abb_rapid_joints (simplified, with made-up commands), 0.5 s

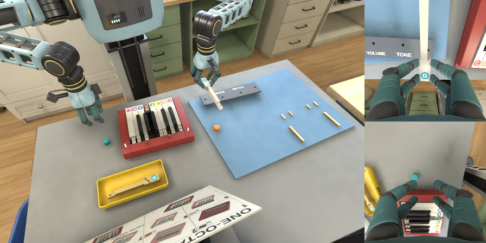R joints 119 64 -124 125 -84 77 66, 391 -240 116, 0 0 -100, -99 16 0, 31, tips 19 -24 131, 19 24 131, -19 24 131, -19 -23 131. L joints 74 53 -77 120 -99 95 -32, 407 175 100, 0 1 -100, -14 -99 -1, 15, tips 18 15 130, 19 -16 131, -19 -16 131, -19 15 131. Torso joints 699. Base. Camera 922 -153 630, -57 24 -79, 45 89 -5
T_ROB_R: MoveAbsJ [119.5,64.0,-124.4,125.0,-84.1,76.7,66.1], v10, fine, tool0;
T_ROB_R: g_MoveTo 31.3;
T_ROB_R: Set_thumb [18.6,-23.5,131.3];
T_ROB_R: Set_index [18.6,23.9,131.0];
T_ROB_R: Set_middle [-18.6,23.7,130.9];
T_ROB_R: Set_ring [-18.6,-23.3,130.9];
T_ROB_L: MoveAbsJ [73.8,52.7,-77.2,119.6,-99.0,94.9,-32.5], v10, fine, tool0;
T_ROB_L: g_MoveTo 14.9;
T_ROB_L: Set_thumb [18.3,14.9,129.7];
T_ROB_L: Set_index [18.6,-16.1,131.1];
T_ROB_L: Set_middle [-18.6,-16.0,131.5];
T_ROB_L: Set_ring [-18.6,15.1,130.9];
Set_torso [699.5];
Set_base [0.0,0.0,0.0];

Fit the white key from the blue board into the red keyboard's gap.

T_ROB_R: MoveAbsJ [119.5,64.1,-124.4,125.1,-84.1,76.6,66.0], v10, fine, tool0;
T_ROB_R: g_MoveTo 31.8;
T_ROB_R: Set_index [18.6,24.7,130.7];
T_ROB_R: Set_middle [-18.6,24.5,130.9];
T_ROB_R: Set_ring [-18.6,-23.1,130.9];
T_ROB_L: MoveAbsJ [76.4,22.5,-81.7,108.9,-101.1,96.7,-14.8], v300, fine, tool0;
T_ROB_L: g_MoveTo 0.5;
T_ROB_L: Set_thumb [19.2,-16.0,111.7];
T_ROB_L: Set_index [18.6,29.7,92.2];
T_ROB_L: Set_middle [-18.6,31.0,90.5];
T_ROB_L: Set_ring [-18.6,-29.9,91.9];
